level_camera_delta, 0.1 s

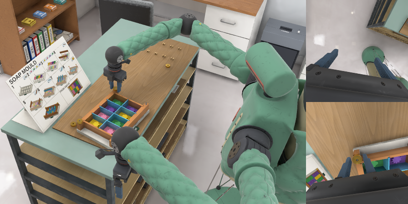R -137 1205 1386, 0 100 1, 85 0 -52, 35. L -43 1026 700, 0 100 0, 32 0 95, 110. Base. Camera 1289, 3 68 73, 100 -5 0

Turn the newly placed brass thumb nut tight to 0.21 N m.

R501500499500444500500 L500500500500500500500 B500500500
